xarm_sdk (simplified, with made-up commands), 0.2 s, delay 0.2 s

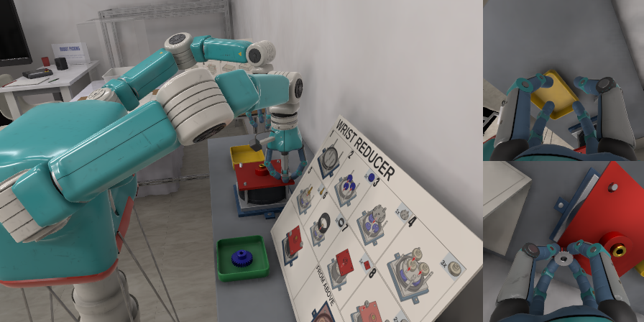R 527 -52 90, 0 0 -100, 24 97 0, 21, tips 0 -16 122, 17 0 122, 0 18 123, -17 0 123. L 533 273 110, 0 1 -100, 99 14 0, 44, tips 0 29 123, 28 0 123, 0 -29 124, -29 0 123. Base. Camera 363 -820 510, 7 90 -43, 99 -11 -8
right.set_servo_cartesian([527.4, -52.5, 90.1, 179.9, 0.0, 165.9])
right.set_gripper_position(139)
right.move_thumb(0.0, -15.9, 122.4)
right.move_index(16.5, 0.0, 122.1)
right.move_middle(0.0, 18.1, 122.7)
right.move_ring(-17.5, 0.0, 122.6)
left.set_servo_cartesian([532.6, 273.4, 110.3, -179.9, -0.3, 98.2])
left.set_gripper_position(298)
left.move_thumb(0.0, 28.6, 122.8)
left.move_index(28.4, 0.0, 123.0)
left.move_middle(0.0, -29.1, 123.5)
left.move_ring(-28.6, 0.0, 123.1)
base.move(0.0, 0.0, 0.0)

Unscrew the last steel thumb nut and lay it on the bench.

right.set_servo_cartesian([527.9, -51.5, 91.5, 179.7, 0.3, 214.1])
right.set_gripper_position(38)
right.move_thumb(0.0, 7.2, 107.3)
right.move_index(-14.7, 0.0, 99.0)
right.move_middle(0.0, -16.0, 97.6)
right.move_ring(15.5, 0.0, 97.5)
left.set_servo_cartesian([532.7, 273.4, 110.6, -179.9, -0.3, 98.2])
left.set_gripper_position(294)
left.move_thumb(0.0, 28.4, 122.6)
left.move_index(29.1, 0.0, 122.9)
left.move_middle(0.0, -29.0, 123.6)
left.move_ring(-28.3, 0.0, 122.7)
base.move(0.2, 0.0, 0.0)
